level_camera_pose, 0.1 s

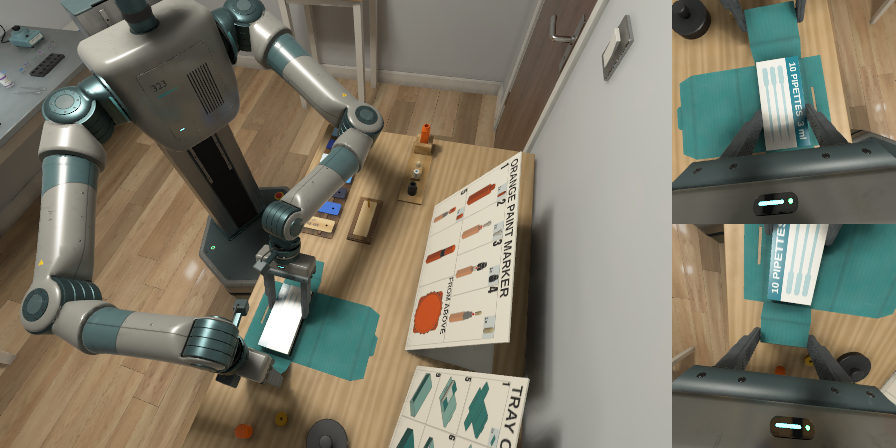R -257 811 127, 0 100 -3, 95 -1 -31, 86. L -206 836 286, -13 90 -41, -95 0 30, 78. Base. Camera 867, -9 84 53, 99 10 0
R436703282500600497595499469086 L449709321487590459405500530078 B500500500

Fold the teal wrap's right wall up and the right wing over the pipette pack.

R436703283500600499595500469081 L448711322487591460405500530074
